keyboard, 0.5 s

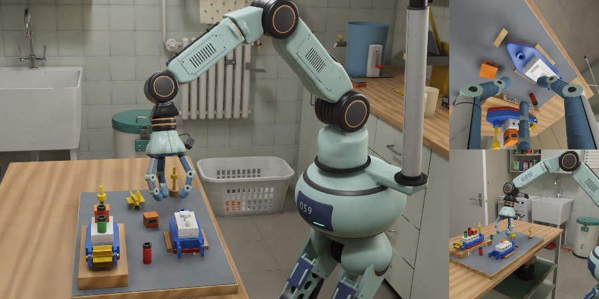R -117 546 1303, 10 95 -29, 37 -31 -88, 51, tips 0 -34 146, 29 17 147, -29 16 146. Base. Camera 676, 1 31 95, 100 -3 0

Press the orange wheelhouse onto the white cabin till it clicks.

> a24 f12 w18 k3 e29 l17
